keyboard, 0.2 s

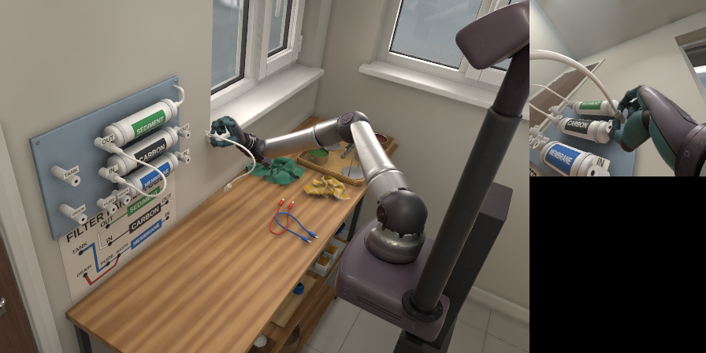R -110 693 1211, -87 -2 -50, 3 -100 -1, 3, tips 18 34 106, 19 57 107, 6 45 62, -10 44 56, -23 42 51. Camera 1108, 5 57 82, 100 -9 0

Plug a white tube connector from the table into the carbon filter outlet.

> a12 s15 e1 l1 x3 thumb 0 1 -1 middle 0 0 1
